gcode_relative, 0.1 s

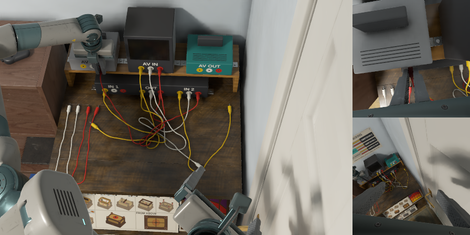R 304 -222 677, 66 30 -69, 5 -93 -36, 128. L 624 551 136, 13 11 -99, 62 -78 0, 11. Base. Camera -41 -419 1527, 41 38 -83, 66 -75 -1

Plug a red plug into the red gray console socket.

T1 G91 G1 X0.0 Y-0.4 Z-0.1
T2 G91 G1 X2.5 Y1.7 Z0.2 A0.0 B0.0 C0.0 S0.0
